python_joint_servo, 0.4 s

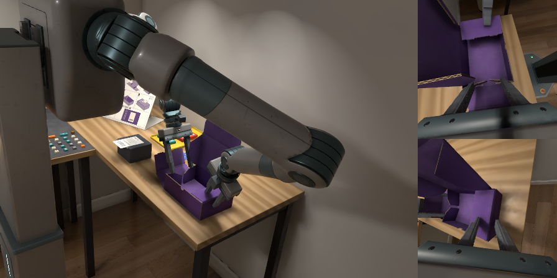R joints 57 55 -106 120 41 -34 85, 430 -167 79, 18 48 -86, 0 -87 -49, 45. L joints 84 25 -137 110 52 -24 17, 460 56 79, 1 -40 -92, -100 1 -1, 77. Torso joints 926. Base. Camera -283 -891 766, 62 67 -42, 76 -64 10
right.servo_j([0.988, 0.960, -1.854, 2.086, 0.714, -0.599, 1.480])
right.gripper.move(0.045)
left.servo_j([1.469, 0.430, -2.392, 1.923, 0.899, -0.426, 0.292])
left.gripper.move(0.077)
torso.move(0.926)
base.move(0.000, 0.000, 0.000)

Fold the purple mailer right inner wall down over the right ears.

right.servo_j([0.919, 0.749, -1.815, 2.176, 0.417, -1.277, 1.703])
right.gripper.move(0.020)
left.servo_j([1.468, 0.415, -2.407, 1.908, 0.922, -0.415, 0.283])
left.gripper.move(0.076)
